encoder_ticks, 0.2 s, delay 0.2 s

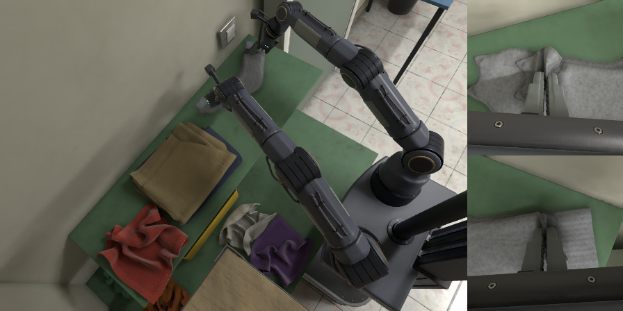R joints -9 56 -46 38 44 65 -51, 752 -261 1144, 51 26 -82, 45 -89 0, 4. L joints -26 61 -11 40 -8 52 -3, 740 -21 1143, 53 -22 -82, -39 -92 0, 3. Torso joints 593. Base. Camera 242 409 2070, 31 -27 -91, -80 -59 -10
1944,2685,1530,2483,2550,2782,1465,4,1757,2738,1921,2498,1962,2637,2015,3,593,0,0,2048

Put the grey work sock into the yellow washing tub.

1960,2693,1533,2458,2551,2796,1468,29,1765,2738,1924,2493,1964,2642,2006,29,593,0,0,2048
